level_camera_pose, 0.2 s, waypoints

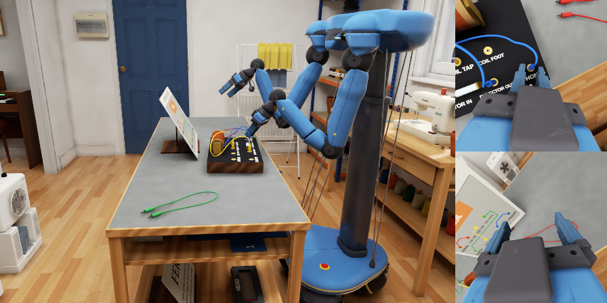R -7 264 1852, -73 66 15, 43 28 86, 94. L 109 412 1552, -50 82 29, 50 0 86, 25. Base. Camera 493, 0 31 95, 100 -1 0
R498566713427566515543528586094 L527603638450582529550500586025 B500500500

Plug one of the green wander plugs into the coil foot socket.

L531594636
